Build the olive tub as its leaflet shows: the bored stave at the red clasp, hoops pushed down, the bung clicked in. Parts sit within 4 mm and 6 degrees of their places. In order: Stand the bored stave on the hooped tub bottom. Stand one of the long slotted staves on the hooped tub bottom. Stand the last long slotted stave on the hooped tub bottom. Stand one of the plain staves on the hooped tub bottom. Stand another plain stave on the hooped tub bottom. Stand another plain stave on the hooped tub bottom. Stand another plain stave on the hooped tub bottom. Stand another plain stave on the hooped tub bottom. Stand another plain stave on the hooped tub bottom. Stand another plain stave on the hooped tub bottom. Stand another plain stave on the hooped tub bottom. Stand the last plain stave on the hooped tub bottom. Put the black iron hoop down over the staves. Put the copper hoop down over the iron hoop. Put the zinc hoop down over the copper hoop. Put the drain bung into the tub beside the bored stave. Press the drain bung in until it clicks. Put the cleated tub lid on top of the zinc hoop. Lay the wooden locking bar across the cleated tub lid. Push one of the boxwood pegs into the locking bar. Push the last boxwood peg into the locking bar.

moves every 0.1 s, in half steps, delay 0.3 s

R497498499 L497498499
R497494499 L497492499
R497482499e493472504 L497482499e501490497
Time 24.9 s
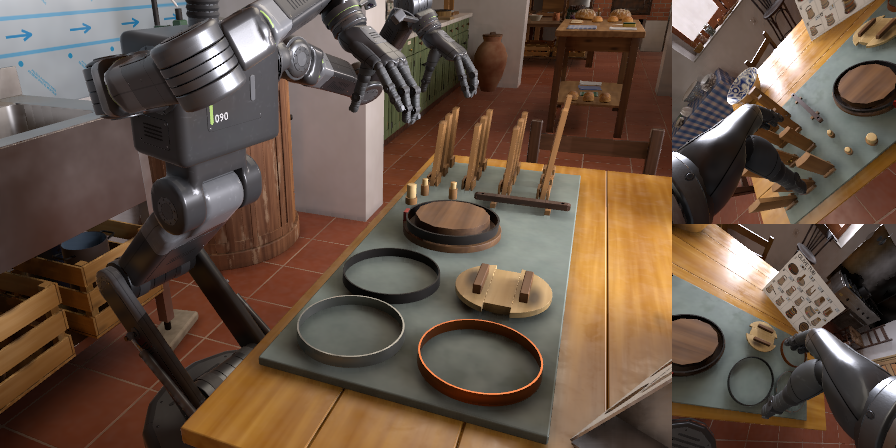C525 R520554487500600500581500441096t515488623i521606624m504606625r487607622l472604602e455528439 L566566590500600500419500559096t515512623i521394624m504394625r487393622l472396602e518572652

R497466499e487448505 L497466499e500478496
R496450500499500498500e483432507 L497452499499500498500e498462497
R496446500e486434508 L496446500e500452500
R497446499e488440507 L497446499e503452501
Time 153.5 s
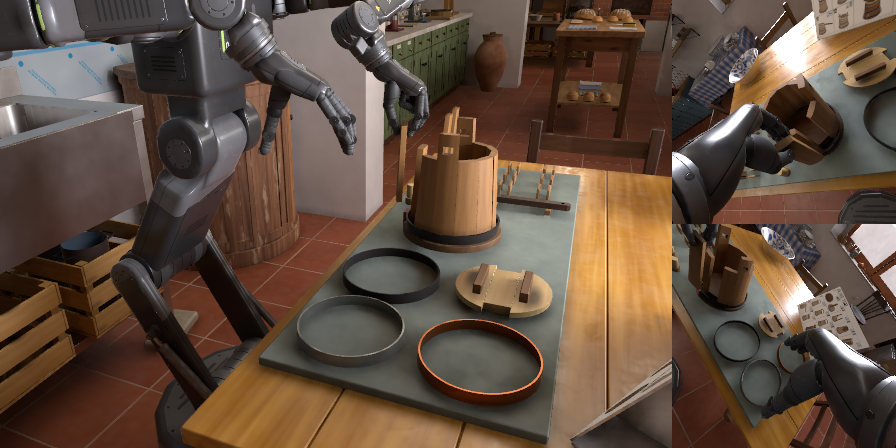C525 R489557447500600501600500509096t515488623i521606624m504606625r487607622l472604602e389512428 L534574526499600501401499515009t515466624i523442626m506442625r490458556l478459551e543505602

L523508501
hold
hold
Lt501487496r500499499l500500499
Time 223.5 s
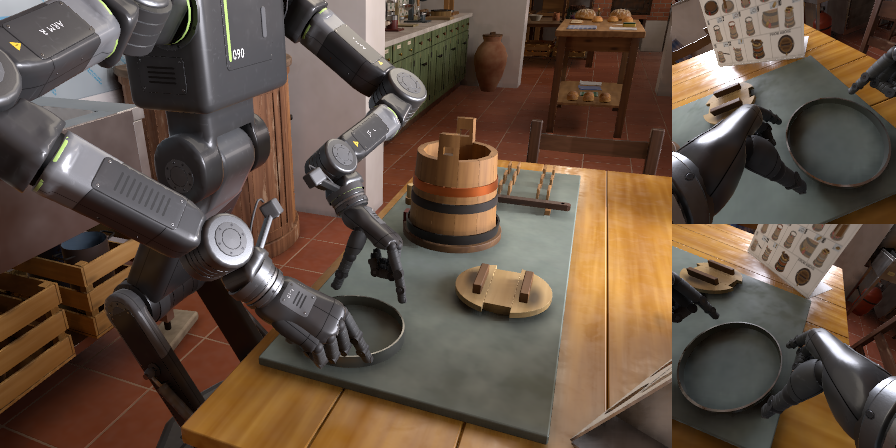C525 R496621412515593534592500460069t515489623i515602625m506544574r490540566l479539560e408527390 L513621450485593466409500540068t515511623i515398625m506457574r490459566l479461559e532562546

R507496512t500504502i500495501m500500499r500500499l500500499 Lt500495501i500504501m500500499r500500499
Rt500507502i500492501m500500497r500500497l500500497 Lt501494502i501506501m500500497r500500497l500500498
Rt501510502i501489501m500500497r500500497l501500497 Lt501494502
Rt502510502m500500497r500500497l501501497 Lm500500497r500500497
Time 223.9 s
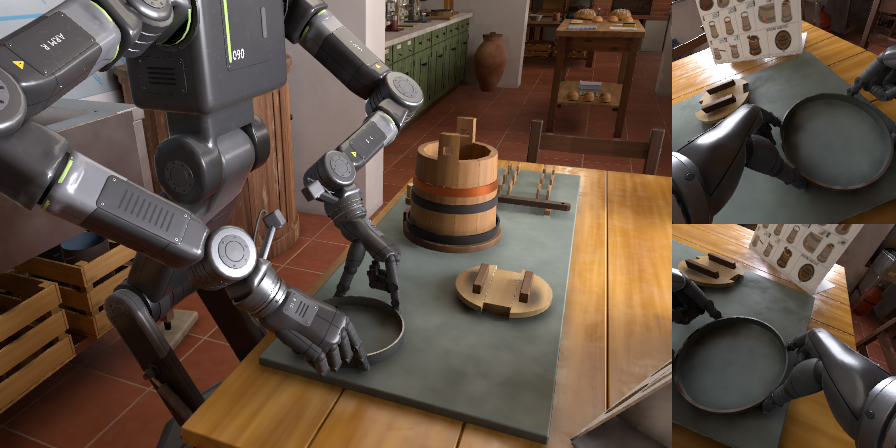C525 R496624413515593533592500460060t515495625i515596626m506544574r490540566l479539559e407532391 L512624448485593466409500540062t515506625i514403626m506456574r490460566l479461559e530563544

Ri502491501m500500497r500500497l501501498 Lm500500497r500500497l501500498
Rt503509502m500500497l501501498 Lm500500497l501499498
Rm500500497r500500497l500500498 L499498498r500499498
Rm500500497r500501497l500500498
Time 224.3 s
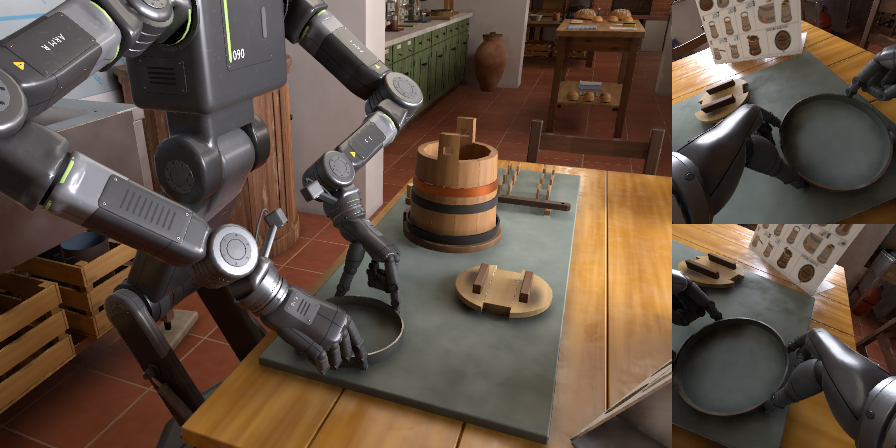C525 R497624414515593533591500459057t512496625i514593626m506544571r490540563l479539556e407532391 L512624447485593466408500540060t513505625i514404626m506456571r490460563l478461557e530563544

R501496506 L499494498
R505480504m500500497r500501497l500501498 L503478496
R511458503e493486499 L508458493
R521430500i501493501m500501497r500501498 L514430492
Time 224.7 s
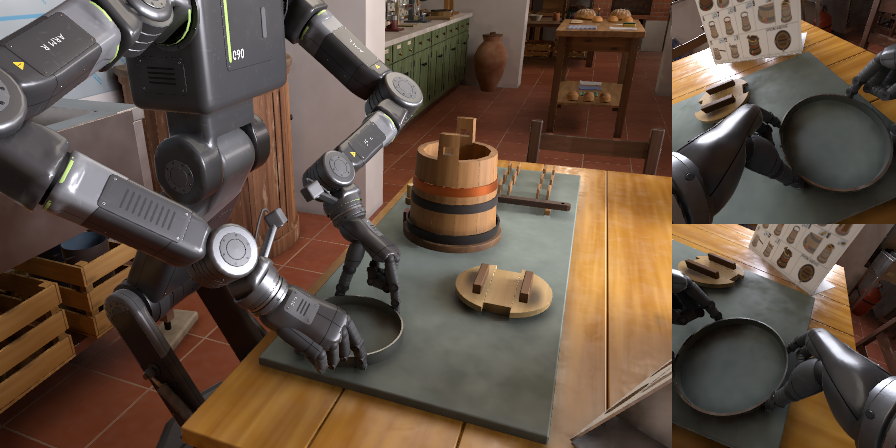C525 R497624413515593533591500459056t512497625i514592626m506544567r490540560l479540554e407532391 L512624447485593466408500540060t512506625i514404626m506456568r490459560l479460555e530563544

R525410500l500501499 L520408491e530454492
R531394499r500502499 L525394491e535444492
R533394502 L528392493e533444493
R538392506 L533392498e533444498
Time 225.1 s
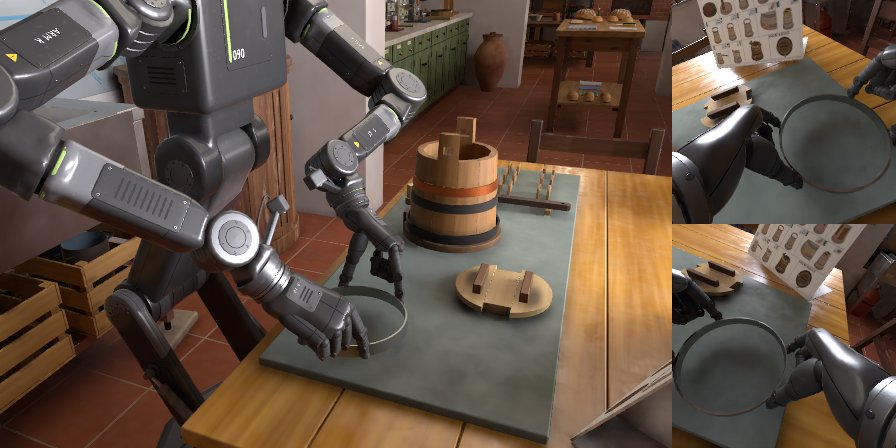C525 R498619413515593533591500459053t512499626i514591627m506544564r490541557l478541552e406529391 L513619447485593466408500540060t512505625i514404626m506456568r490459560l479460555e533560544

R541394512 L536394503e532444505
R544394521 L541394512e533442514
R550398532 L544398521e532444525
R553408546 L549406535e533448539
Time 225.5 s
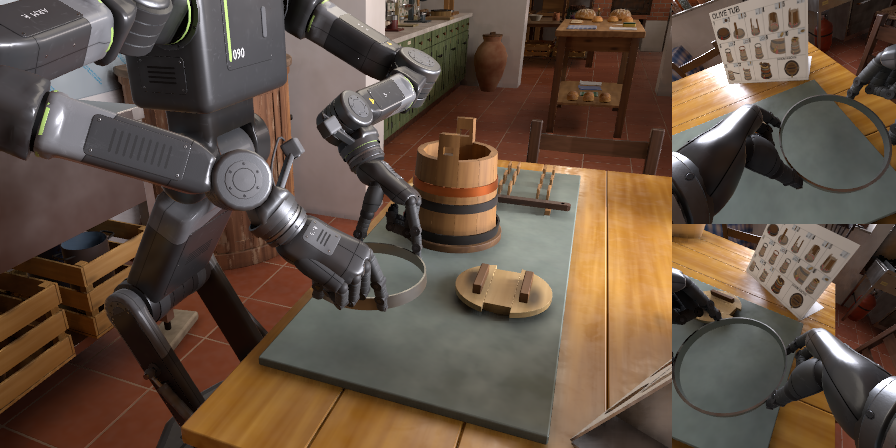C525 R505596411515593533591500459053t512500626i514590627m506545563r490543556l478542551e404521390 L520596446485593466408500540059t512505625i514404626m506456568r490459560l479460555e540549543

R554414557 L551412547e532452553
R555424570 L550424561e530454566
R555432582 L552432572
R553444592 L550444582
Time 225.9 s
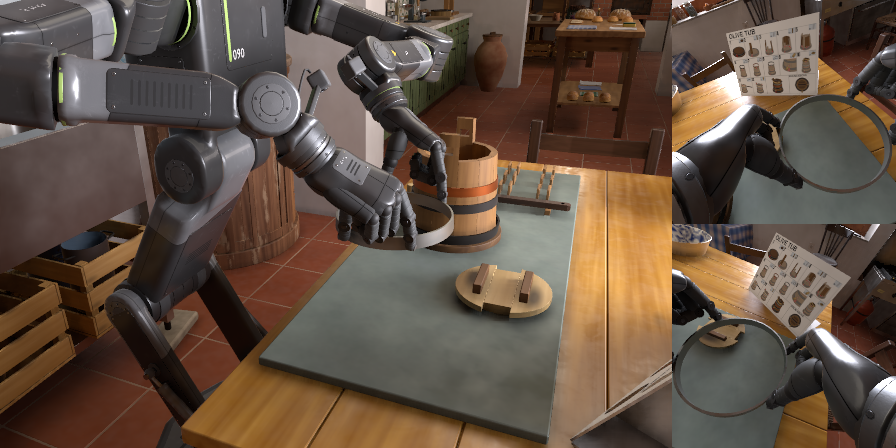C525 R514576416515593533591499459053t511500626i513590627m506545563r490543556l478542551e409520389 L529576450485593466408500540060t511505625i514404626m506456568r490459560l479460555e547538549

R552454597 L547454588
R549462601 L544462592500502500500
R547470604e610510517 L542470596e497478609
R543478606502500499500 L540476597e489474612
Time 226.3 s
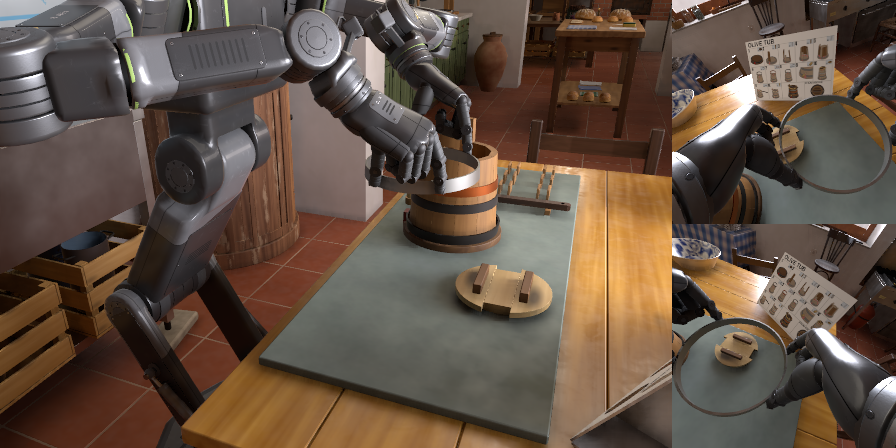C525 R525563430515593533591500459053t511500626i513590627m506545563r490543556l478542551e425524387 L540563464485593466408500540060t511505625i514404626m506456568r490459560l479460555e552530565

R542482609 L538482600
R541488610 L537486603
R539490611e610496549 L534492602
R536496610e606494558 L533496601
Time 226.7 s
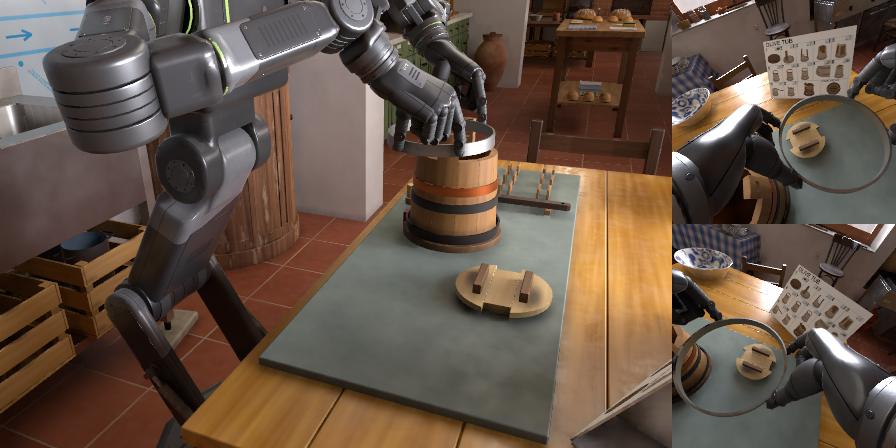C525 R534558447515593533591500459053t511500626i513590627m506545563r490543556l478542551e447527391 L549558481485593466408500540060t511505625i514404626m506456568r490459560l479460555e551526587

R536500610e599500564 L531500602
R534508611 L530506603
R531510609 L528510599
R528514604 L525514594498502501500
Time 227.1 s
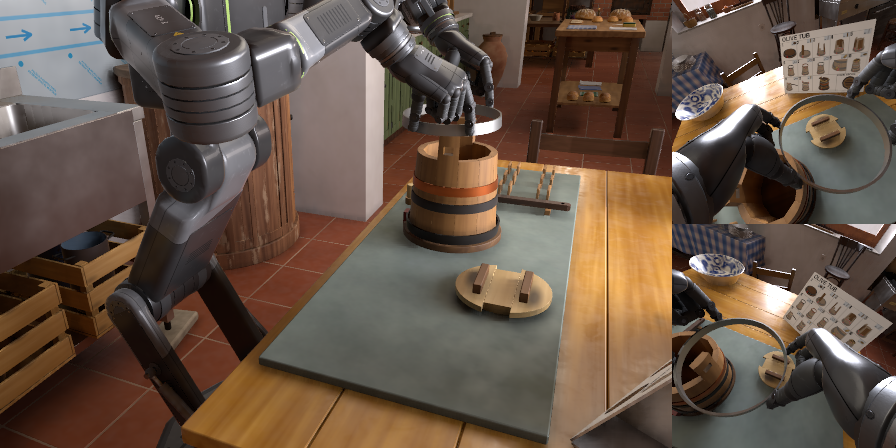C525 R543556471515593533591500459053t511500626i513590627m506545563r490543556l478542551e469527400 L558556505485593466408500540060t511505625i514404626m506456568r490459560l479460555e543523610

R526520596 L522520589
R519522576 L515520567
R514520554 L509518545
R507510528 L502510520
